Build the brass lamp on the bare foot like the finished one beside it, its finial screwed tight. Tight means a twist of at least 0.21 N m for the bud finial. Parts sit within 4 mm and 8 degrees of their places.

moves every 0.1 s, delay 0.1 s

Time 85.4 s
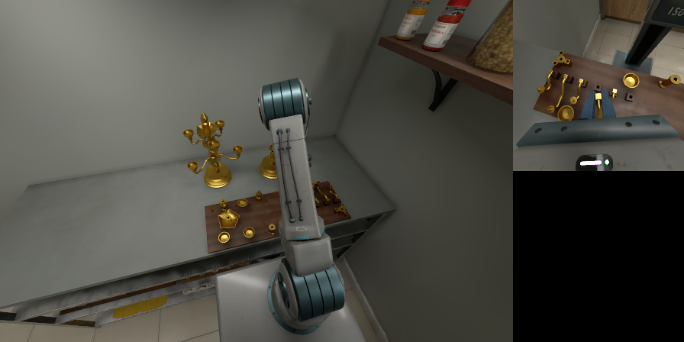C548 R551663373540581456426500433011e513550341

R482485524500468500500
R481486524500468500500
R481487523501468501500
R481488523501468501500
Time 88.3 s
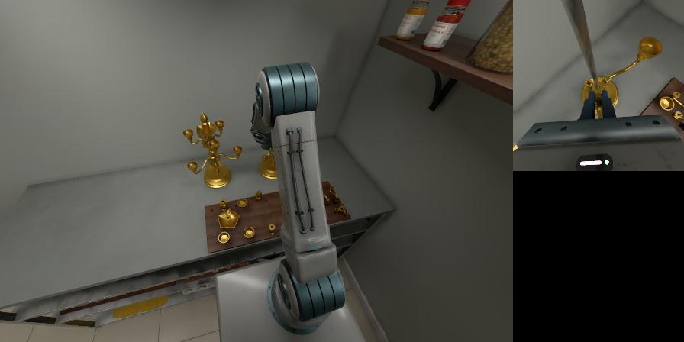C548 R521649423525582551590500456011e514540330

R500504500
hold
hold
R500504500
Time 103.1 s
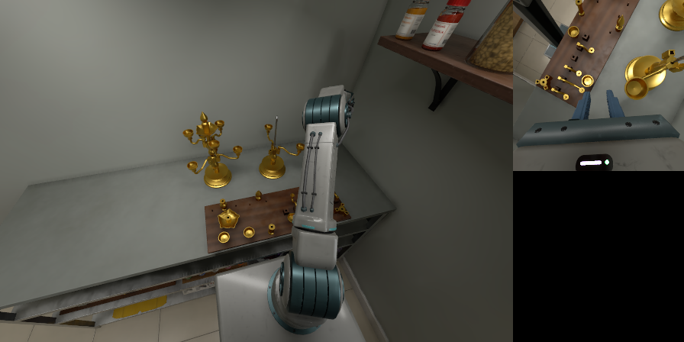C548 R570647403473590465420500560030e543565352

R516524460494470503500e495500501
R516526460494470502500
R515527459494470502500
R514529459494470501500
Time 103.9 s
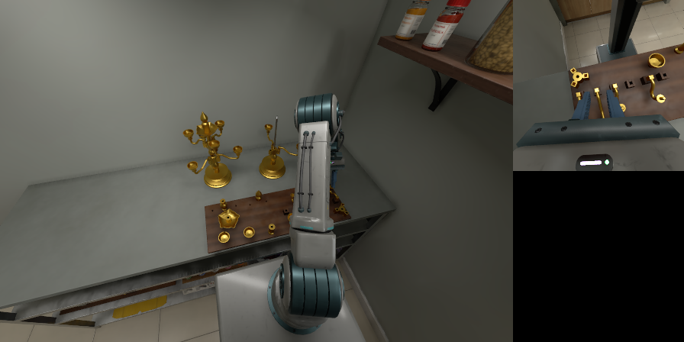C548 R582672372510581442401500483030e537565353

R504525490499492500500
R502515496
R500509499
hold
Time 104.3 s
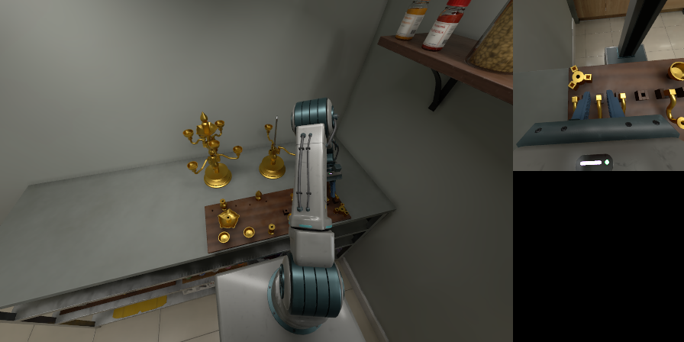C548 R583679369514580442403500476030e537568355

hold
hold
R501506499
R501512499
R501515499
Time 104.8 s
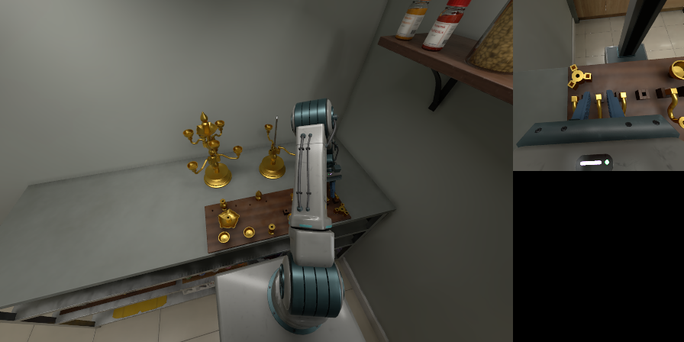C548 R583681369514580442403500476030e537569356

R500512500
R500507500
hold
R500500500
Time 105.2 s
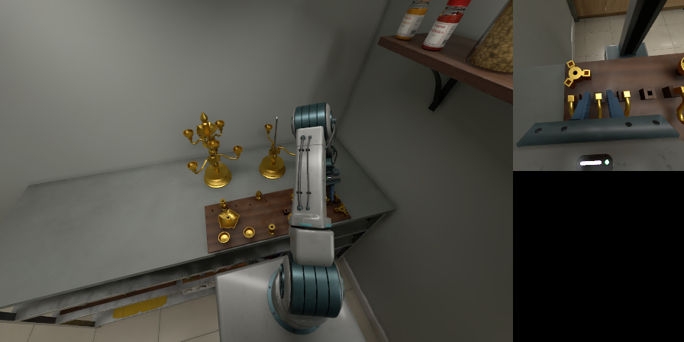C548 R584686369514580442403500476030e538573357

R500500500500500500470
hold
hold
R500500500
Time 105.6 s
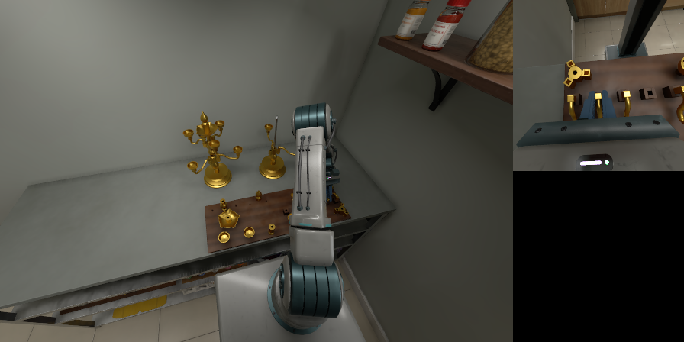C548 R583686369514580442403500476011e538573357

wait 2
R500491500
R499480501
R496468503500497500500
R492463506500493500500
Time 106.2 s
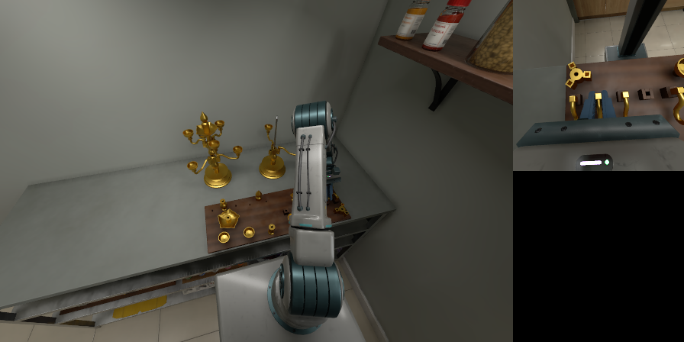C548 R583681369514580442403500476011e537568355

R481462513500484500500
R472465519500475500500
R465471523500470500500
R464476525501469500500
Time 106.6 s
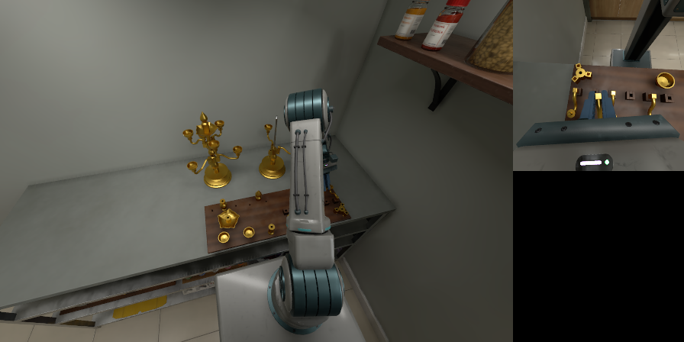C548 R575666375529580448413500451011e526557348

R464482525501469500500
R464484525500469500500e469486484
R463486525500469500500
R463487525500469501500
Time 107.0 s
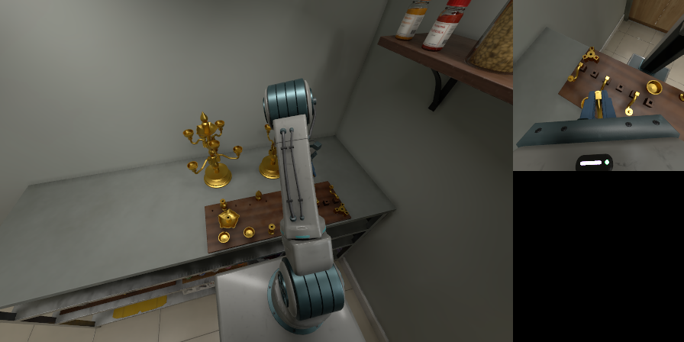C548 R560658385548580466442500418011e513551341

R464488525500469501500
R464488525501469501500
R463487526501469501500
R463487525500469501500
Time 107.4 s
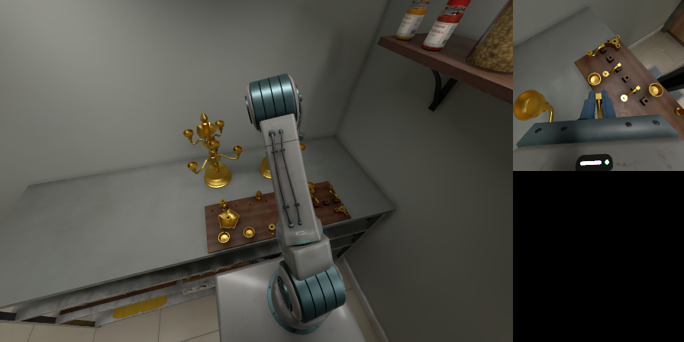C548 R544653396558581490483500401011e507546335

R463488525500469501500
R463488525500469500500
R463487526501468500500
R463488526501468501500
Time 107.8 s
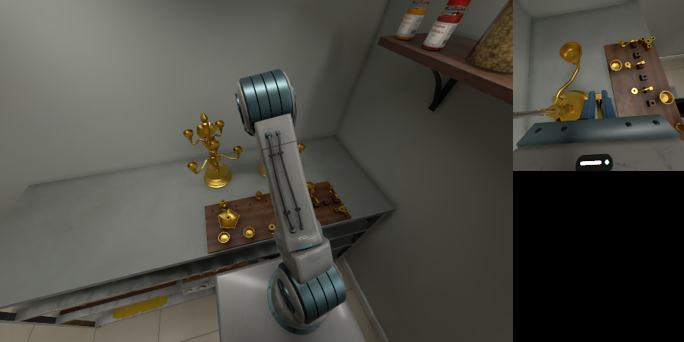C548 R531649405557581512522500402011e504543331

R464490527500469501500
R468492527500471501500
R482500523500479501500
R496508517500489501500
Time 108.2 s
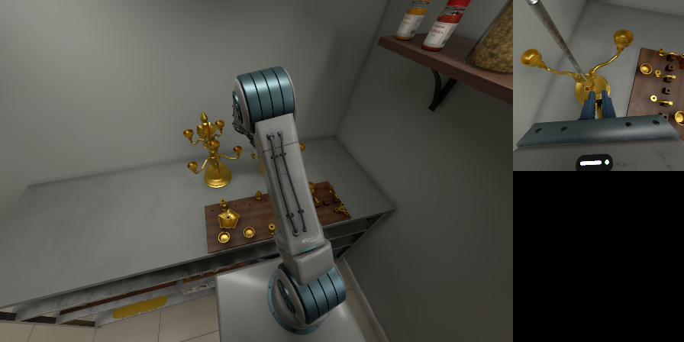C548 R516644416546582535561500421011e504541328

R503511510500496500500
R502508504
hold
hold
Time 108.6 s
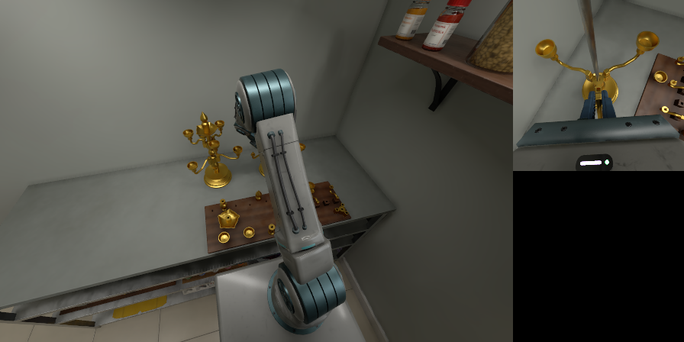C548 R515648421541582540569500428011e505543331

hold
R500500500
R501500501
R505501505
R510502510500501500500
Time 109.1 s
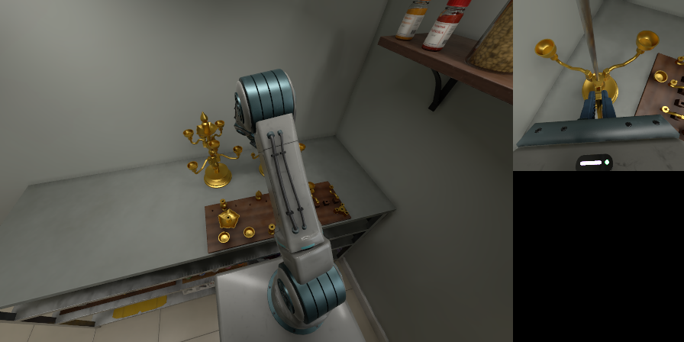C548 R515648421542582540569500428011e505544331

R511505510500502500500
R508507507
R503506504
R501506501
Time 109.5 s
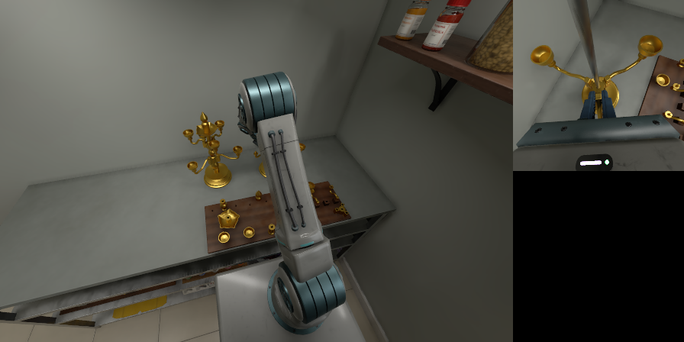C548 R519650424542582539568500427011e505546334

hold
hold
hold
R500505500
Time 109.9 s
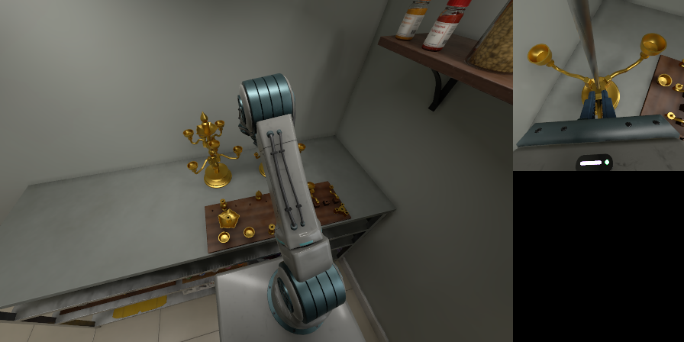C548 R519651425542582539568500427011e505547335

R500509500
R500512500
R501510500
R501507500
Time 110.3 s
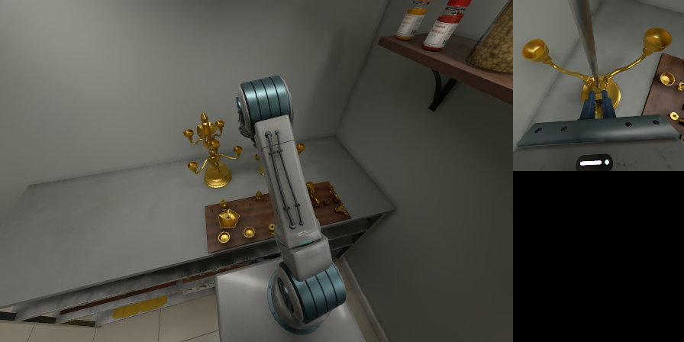C548 R519655425542582539568500427011e504549337

hold
hold
R500502500499500500514
hold
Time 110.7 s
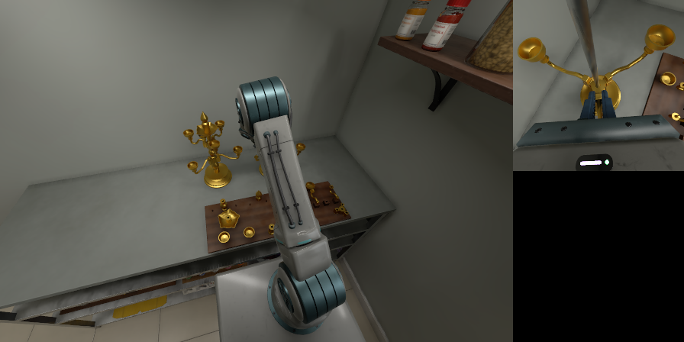C548 R519656425542582539568500427025e504549337

hold
hold
hold
R500500500
hold
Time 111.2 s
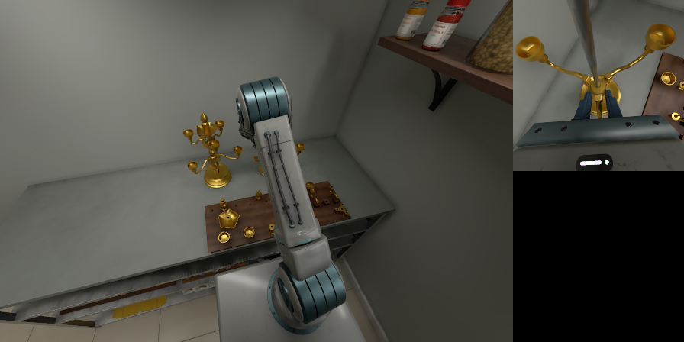C548 R519656425542582539568500427025e504549337

hold
R496491496
R492483490500502501500
R491479477500510501500
R496484466499519502500
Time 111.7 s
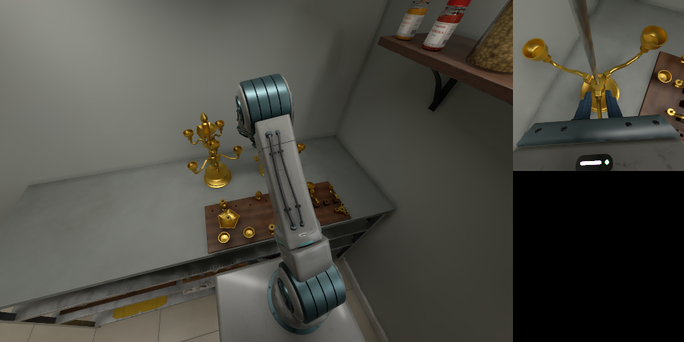C548 R517652422543582538566500425025e504547335

R503495462498526502500
R511505462498530503537
R514512463498532503500
R514512463498532503500
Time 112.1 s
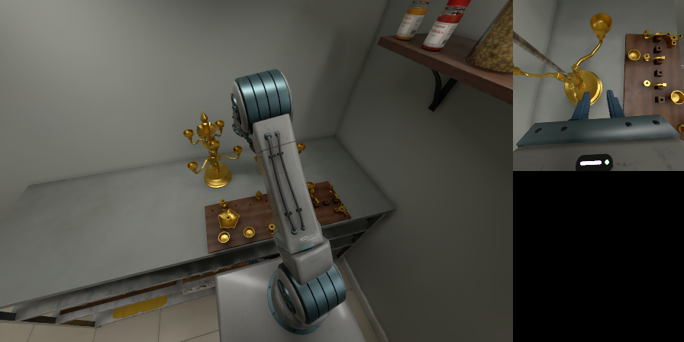C548 R520651405551585516529501404061e503543330

R513512462499532504500
R514512463500532504500
R514512463500532503500e502500501
R512512463500532503500e503500501
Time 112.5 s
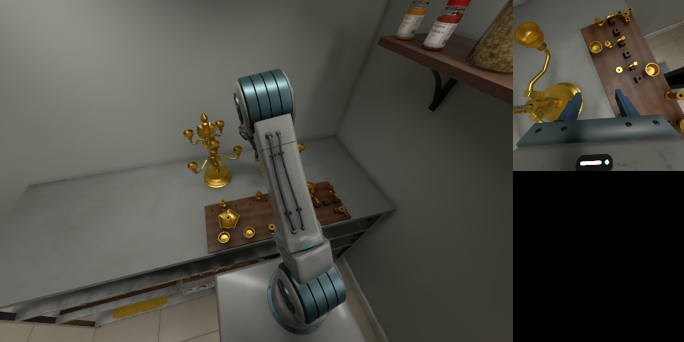C548 R525656389548587493484501401062e504543331

R511512463500532504500e507498500
R513511463501532504500
R514511464502532503500
R512512464502532503500
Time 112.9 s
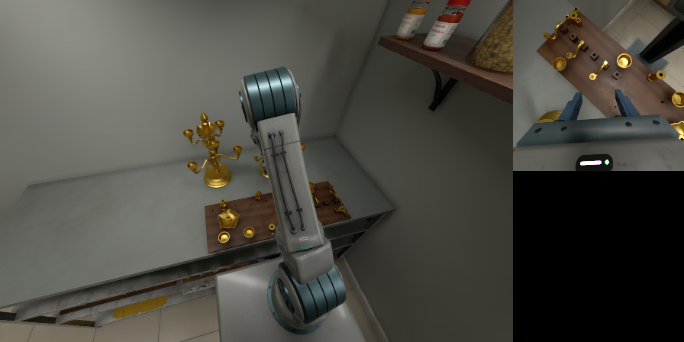C548 R531661374536590475442500419062e507542330

R511513464502532503500
R513513464502532502500
R513515464503532502500
R512518464503531502500
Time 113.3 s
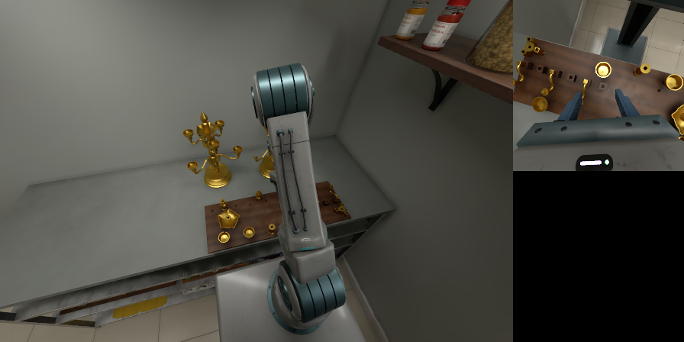C548 R535667359519592466412500453062e513540330

R512522464503531501500
R511526467503530501500
R508527476502522501500
R505525486501512500500
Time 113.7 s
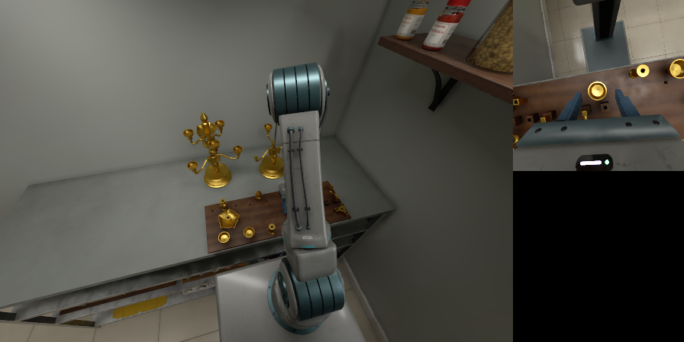C548 R540677346503594465400500491062e520542334

R502517495501505500500
R500509498
R500503500
hold
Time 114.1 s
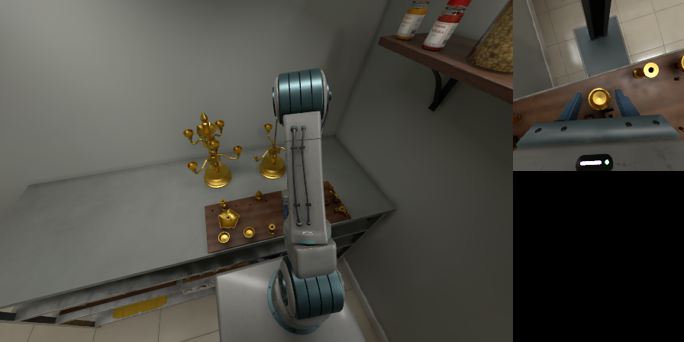C548 R540682345501594466400500496062e522545337

hold
R500500500
R500501500
R500506503
R499512505
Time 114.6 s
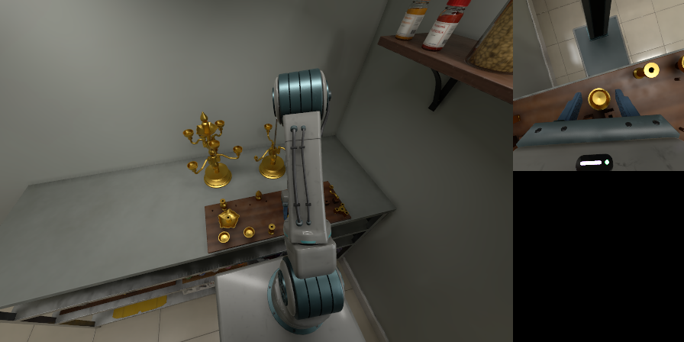C548 R540682345501594466400500496062e522546338

R499514504
R500512503
R500507501
R500503500
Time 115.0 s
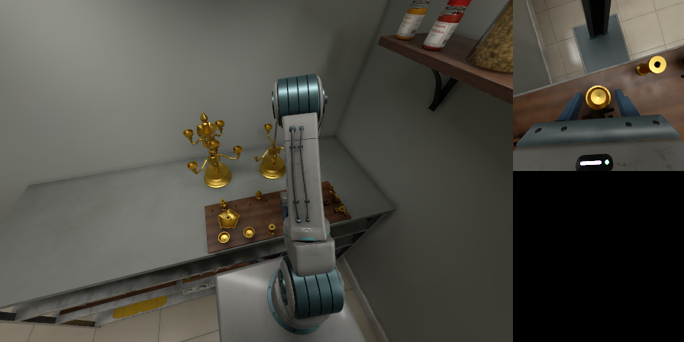C548 R540687346501594466400500496062e522550342

hold
R500500499500500500460
R500500500500500500460
R500500500500500500460
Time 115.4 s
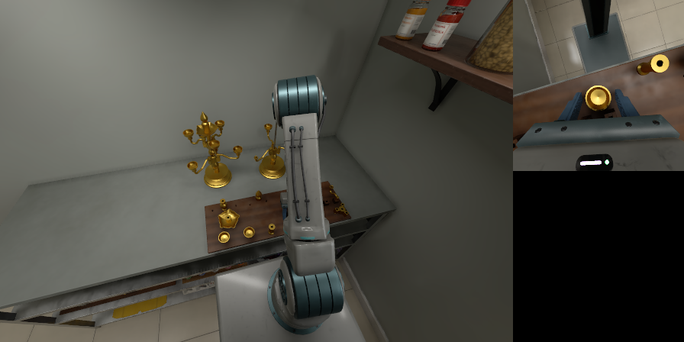C548 R540688346501594466400500496042e522550342

R500500500500500500490
R500500500500500500490
R500500500500500500490
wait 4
R500491500
R500480501
